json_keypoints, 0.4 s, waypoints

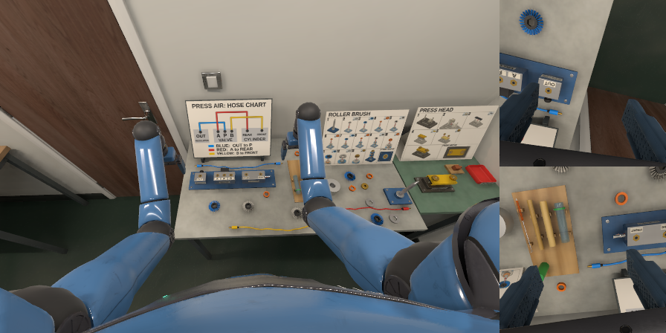R 588 -250 270, 0 0 -100, 0 100 0, 94. L 568 267 260, 0 0 -100, 0 100 0, 94. Base. Camera 101 -7 944, 55 -6 -83, -10 -99 0
{"right": {"points": [587.8, -249.8, 390.5, 587.7, -306.8, 270.5, 587.7, -192.8, 270.5]}, "left": {"points": [568.4, 267.0, 380.0, 568.4, 324.0, 260.0, 568.4, 210.0, 260.0]}, "base": [0.0, 0.0, 0.000]}

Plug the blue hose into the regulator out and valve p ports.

{"right": {"points": [587.5, -250.0, 390.5, 587.5, -307.0, 270.5, 587.5, -193.0, 270.5]}, "left": {"points": [568.0, 266.7, 380.2, 568.1, 323.7, 260.2, 568.1, 209.7, 260.2]}, "base": [47.1, 27.7, -0.036]}
